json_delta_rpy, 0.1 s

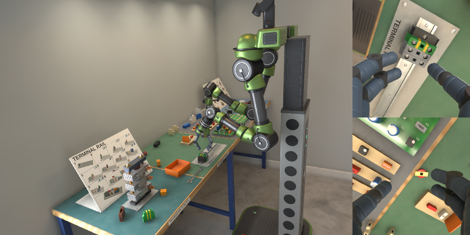R 515 -220 160, -1 0 -100, -64 77 1, 52, tips 0 -35 146, 12 34 147, -12 34 147. L 375 188 88, -1 -1 -100, 94 35 -1, 36, tips 0 30 145, 12 -26 147, -12 -20 146. Base. Camera -297 1515 779, 52 -80 -31, -85 -51 -10

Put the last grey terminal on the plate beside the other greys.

{"left": {"position": {"x": 0.3, "y": 8.0, "z": 0.2}, "rotation": {"roll": -1.1, "pitch": -0.6, "yaw": 8.0}, "grip": 0.19, "thumb": {"thumb_x": 0.0, "thumb_y": -10.3, "thumb_z": -2.7}, "index": {"index_x": 0.0, "index_y": 4.5, "index_z": -2.0}, "middle": {"middle_x": 0.0, "middle_y": 9.0, "middle_z": -1.8}}}
